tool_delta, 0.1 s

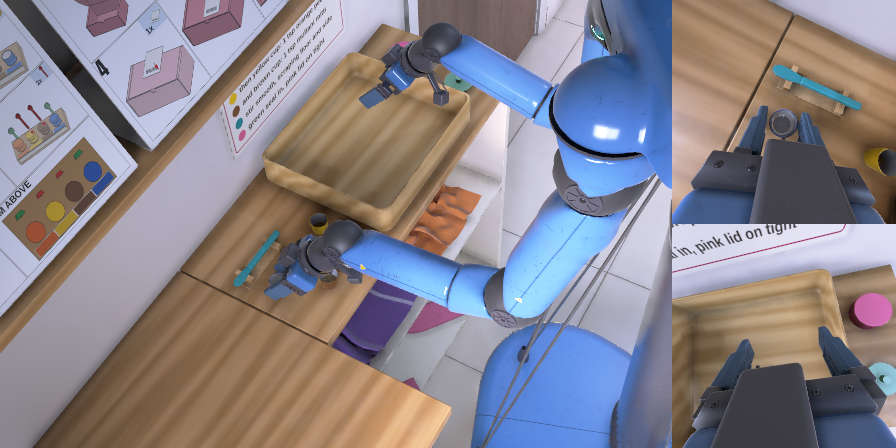R -47 1437 1446, -54 77 34, 53 0 85, 94. L -255 1528 1040, -62 76 19, 30 0 96, 45. Base. Camera 1554, -8 79 60, 100 10 0

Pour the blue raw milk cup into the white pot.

R500500500 L500500500500500500509 B500500500
